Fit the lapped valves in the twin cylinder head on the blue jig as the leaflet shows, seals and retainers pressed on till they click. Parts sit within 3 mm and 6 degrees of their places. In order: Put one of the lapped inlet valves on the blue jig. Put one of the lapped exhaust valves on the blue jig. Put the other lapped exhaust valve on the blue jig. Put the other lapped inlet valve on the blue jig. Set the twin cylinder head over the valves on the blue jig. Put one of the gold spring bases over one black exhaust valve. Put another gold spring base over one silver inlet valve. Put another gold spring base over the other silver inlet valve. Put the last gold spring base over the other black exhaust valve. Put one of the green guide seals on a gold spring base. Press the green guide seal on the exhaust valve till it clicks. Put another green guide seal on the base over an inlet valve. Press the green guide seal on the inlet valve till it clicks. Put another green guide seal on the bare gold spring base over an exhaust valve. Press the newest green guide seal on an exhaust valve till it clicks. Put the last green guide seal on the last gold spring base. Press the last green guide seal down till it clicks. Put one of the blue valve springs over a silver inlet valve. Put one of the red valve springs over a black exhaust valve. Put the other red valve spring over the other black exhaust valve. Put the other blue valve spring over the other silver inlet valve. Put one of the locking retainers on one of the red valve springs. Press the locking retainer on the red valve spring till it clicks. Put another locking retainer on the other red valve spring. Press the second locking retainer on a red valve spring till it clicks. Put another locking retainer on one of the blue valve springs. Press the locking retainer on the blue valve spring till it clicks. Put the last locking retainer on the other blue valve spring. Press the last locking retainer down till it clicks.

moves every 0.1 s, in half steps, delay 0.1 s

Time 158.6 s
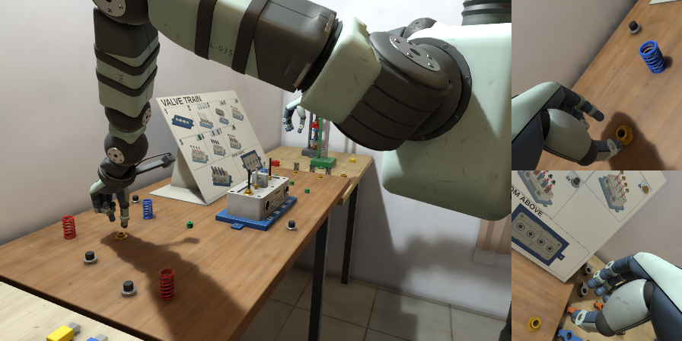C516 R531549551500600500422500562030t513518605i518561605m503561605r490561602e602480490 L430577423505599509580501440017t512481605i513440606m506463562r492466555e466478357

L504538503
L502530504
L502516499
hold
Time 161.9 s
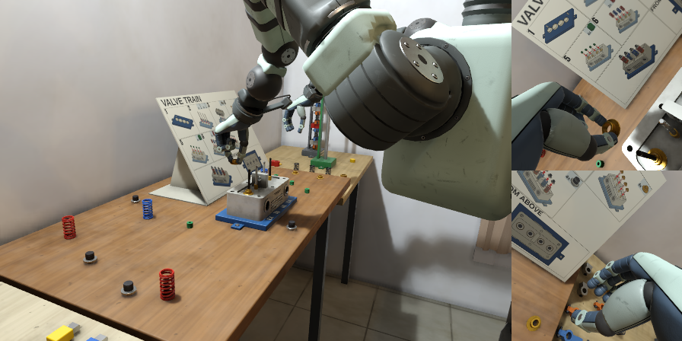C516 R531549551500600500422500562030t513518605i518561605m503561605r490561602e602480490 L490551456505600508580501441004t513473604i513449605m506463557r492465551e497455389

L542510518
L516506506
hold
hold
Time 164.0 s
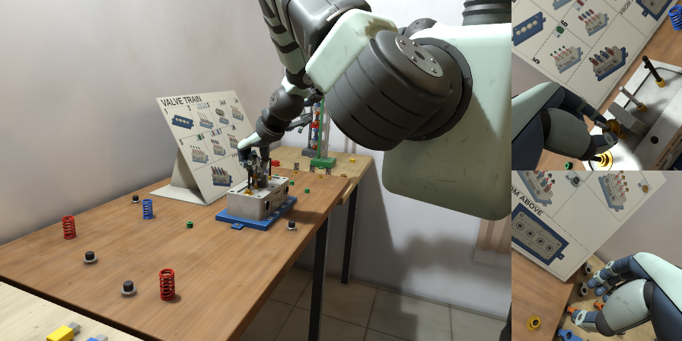C516 R531550551500600500422500562030t513518605i518561605m503561605r490561602e602480490 L500562461505599509580501440004t513473604i513449605m506463557r492465551e503461400

L501534497e489530519
L498520496
hold
hold
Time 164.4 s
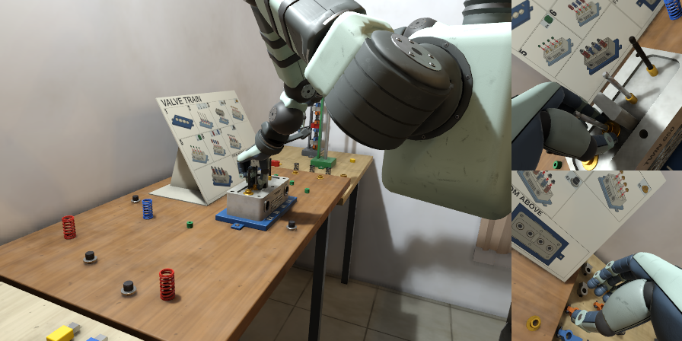C516 R531549551500600500422500562030t513518605i518561605m503561605r490561602e602480490 L500568461505599510580502440004t513473604i513449604m506463557r492465551e501466404

hold
Rt500497500i500504501m500496499
Rt499488501i498513502m500486490r500489494
Rt499478500i496523500m501476473r501477481
Rt500475498i495524497m502480464r502474464
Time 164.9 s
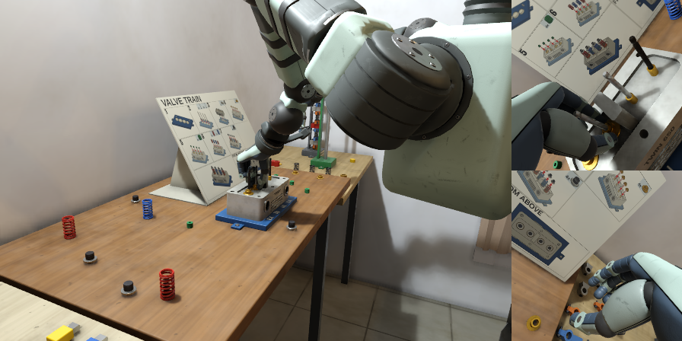C516 R531549551500600500422500562035t512512605i517569607m503552600r490555599e602480490 L500568461505599510580501440004t513473604i513449604m506463557r492465551e501466404

Rt501481498m502490469r502484461
Rm501498482r501495475
Rt500496499r500501488
Rr500500495
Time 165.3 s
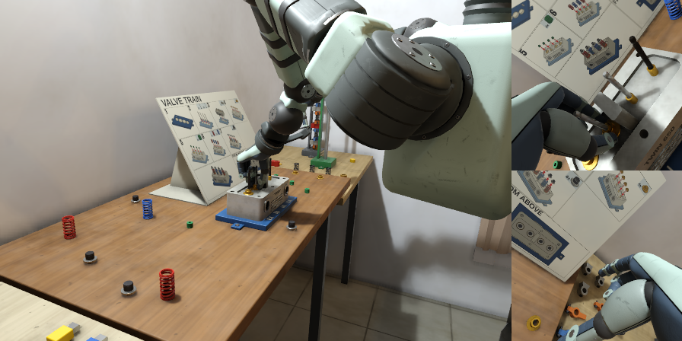C516 R531549551500600500422500562060t513490603i513589604m505536564r491534559e602480490 L500568461505599510580501440004t513473604i513449604m506463557r492465551e501466404

Rm500500499
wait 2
Lt499496499i501504499
hold
Lt499499500i500501500
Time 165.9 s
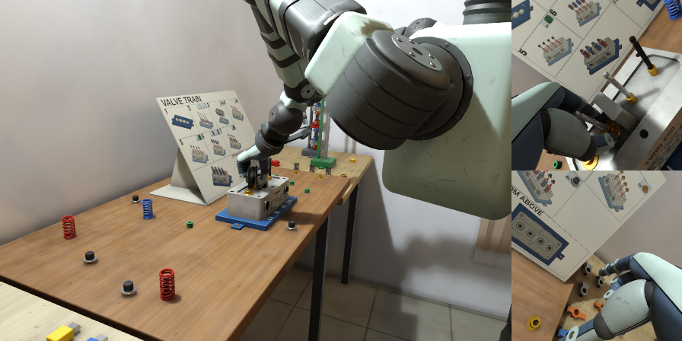C516 R531549551500600500422500562060t512490603i512589604m505536562r492534556e602480490 L500568461505599510580501440004t513473604i513449604m506463557r492465551e501466404

L501500497t500501500i500499500
hold
Lt500501500i500499500
Lt500501500i500499500
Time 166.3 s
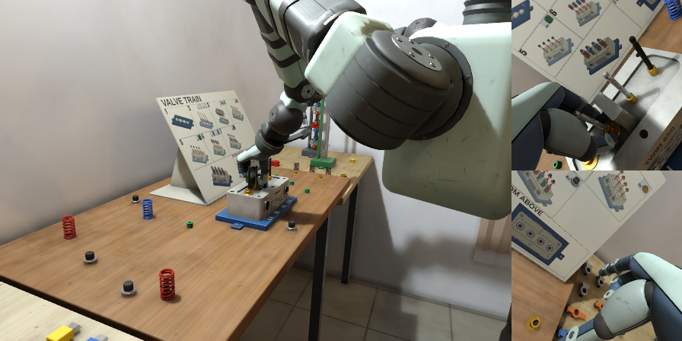C516 R531549551500600500422500562060t512490603i512589604m505536562r492534556e602480490 L500568461505599509580502440005t513474604i513448605m506463557r492465551e501466404

Rt500505501i500495501 L501498497t500502500i499498500
R505512497498502501500t500508501i500490502 L501476497
R509532500t500511501i500487502 L498446496
R514556502497504504500t500511500i500487501 L491418491500500500500t500501500i500499500m500500502r500500502
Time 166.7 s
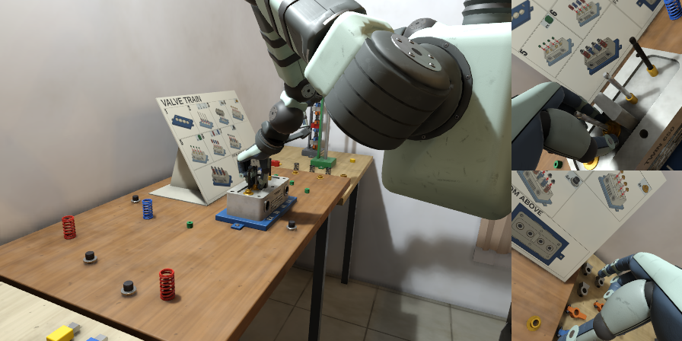C516 R532550551500600499422500562054t513494604i513584604m505536562r492534556e602481490 L500567461505599509580501440008t513476604i513447605m506463557r492465551e501465403

R516572501494506505500t500512500i500488500 L483406483498500501500t500502500i500498500m500501503r500501503
R515582499494506505500t500512500i500489500 L459414469496500502500t500503500i500497500m500500504r500501503
R511582499494506505500t500512500i500490500 L431432451495498503500m500500502r500501503
R505570497495506504500t500511500i500495500 L415448441493498503500i500498501m499500502
